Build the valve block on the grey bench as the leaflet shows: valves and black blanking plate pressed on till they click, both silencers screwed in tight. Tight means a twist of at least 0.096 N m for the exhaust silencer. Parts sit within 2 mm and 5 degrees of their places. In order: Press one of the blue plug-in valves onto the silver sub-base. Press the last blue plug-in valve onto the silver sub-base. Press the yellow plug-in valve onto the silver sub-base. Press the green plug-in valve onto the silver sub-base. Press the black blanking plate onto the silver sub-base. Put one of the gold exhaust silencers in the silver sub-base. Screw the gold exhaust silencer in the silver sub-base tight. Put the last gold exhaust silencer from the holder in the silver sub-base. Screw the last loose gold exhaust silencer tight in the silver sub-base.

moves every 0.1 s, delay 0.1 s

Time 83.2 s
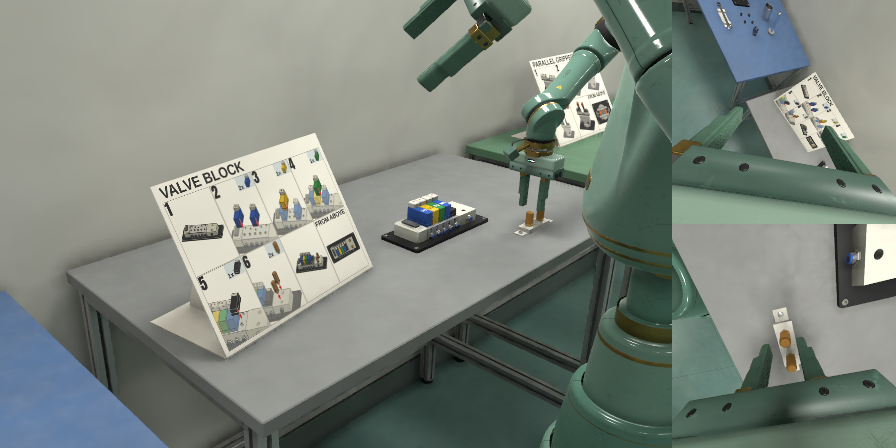C523 R615646612500600500431500572031e662550650 L524531446432570522495465594110e590543389

R501509500
R500505500
hold
hold
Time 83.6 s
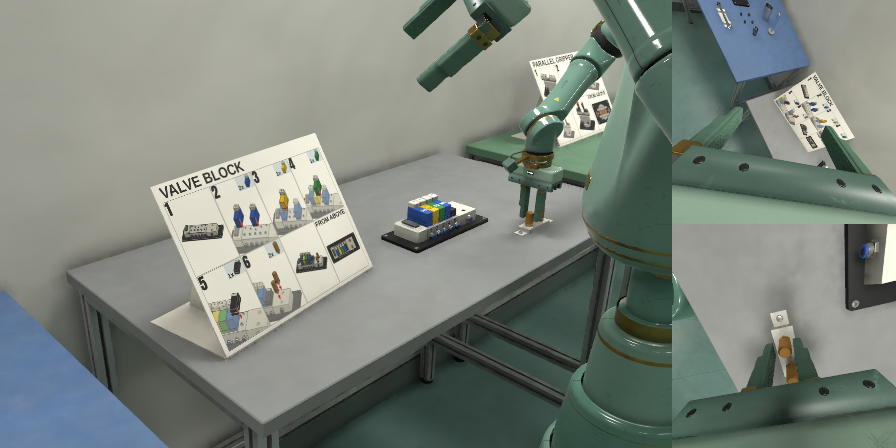C523 R615649612500600500431500573026e661551649 L524531446432570522495465594110e590543389

hold
hold
R501499500500500500474
hold
R500500500
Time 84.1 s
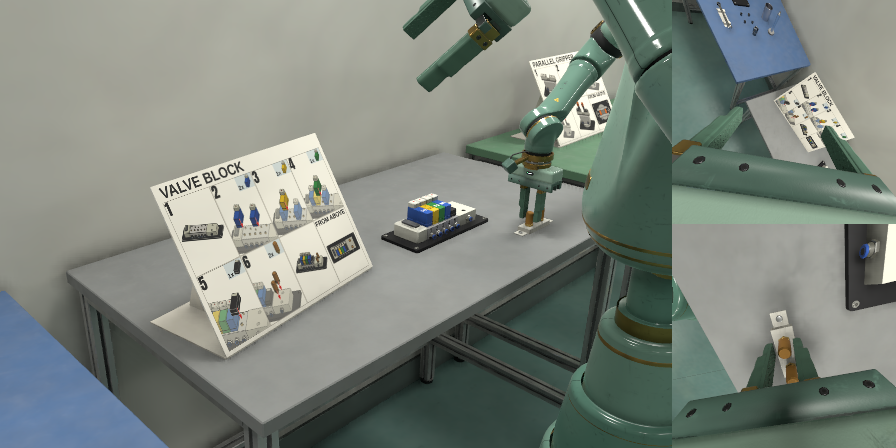C523 R615649612500600500431500573017e661551649 L524531446432570522495465594110e590543389

hold
hold
hold
R500489500
R500478500
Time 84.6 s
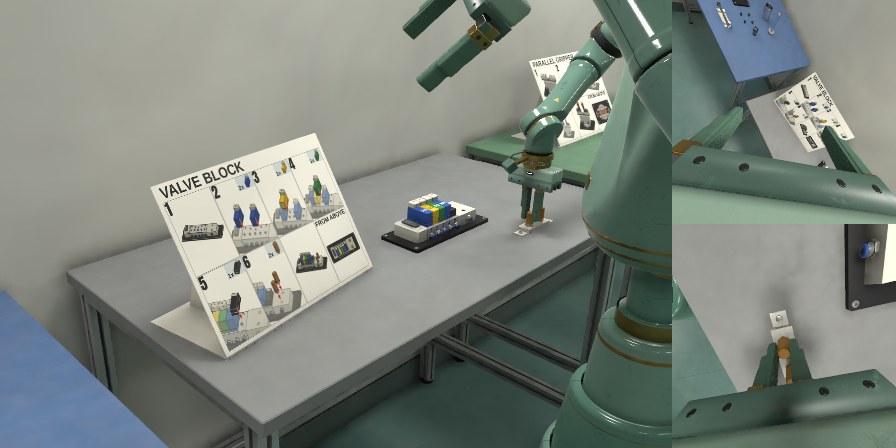C523 R615647612500600500431500572016e661551650 L524531446432570522495465594110e590543389

R501473500
R500476500
R500485499
hold
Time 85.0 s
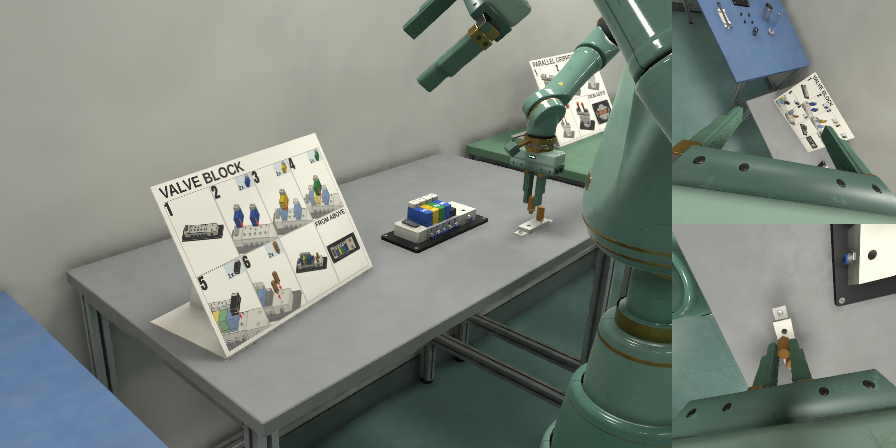C523 R615638612500600500431500572016e664546651 L524531446432570522495465594110e590543389

R500499500
hold
R499497501500499500500
R491484504500492500500
